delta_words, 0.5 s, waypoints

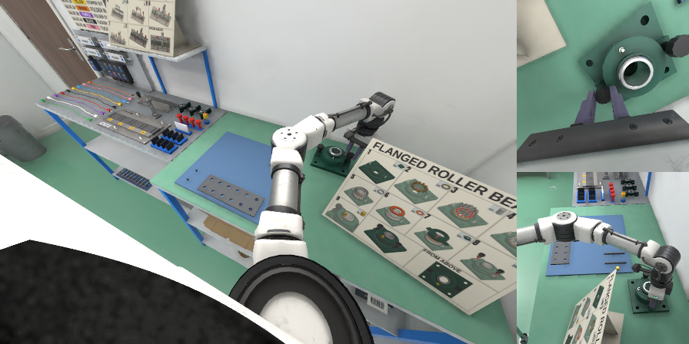R 393 511 526, 0 100 0, -65 0 76, 26. Base. Head 26 50. Camera 1431, 0 77 64, 100 0 0

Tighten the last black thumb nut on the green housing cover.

R right 0 ccw 4 open 15 B500500500 E499500
